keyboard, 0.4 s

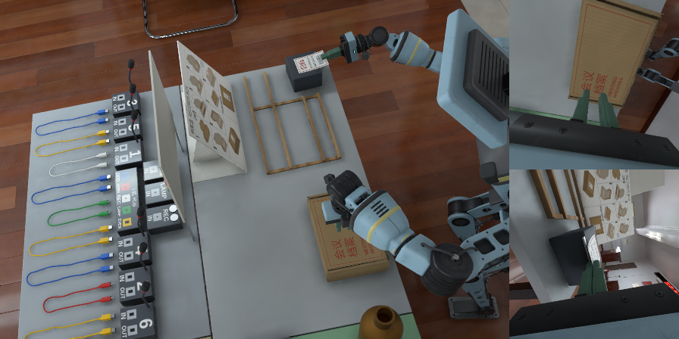R 104 1543 1503, -96 17 -24, -17 -99 -3, 0. L 106 1446 749, 1 100 0, 99 -1 17, 18. Base. Camera 2407, -8 83 55, 99 10 0

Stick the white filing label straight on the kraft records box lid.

R> d10 r55 w3 x1
